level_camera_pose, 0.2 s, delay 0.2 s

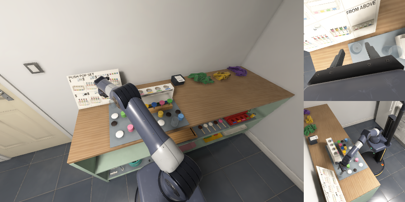R -351 598 647, -13 89 43, 96 0 30, 66. Base. Head -17 46. Camera 743, 0 72 70, 100 0 0
R412650412487589543596500530066 B500500500 E500500

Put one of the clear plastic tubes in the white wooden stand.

R412655413486589544596501530066
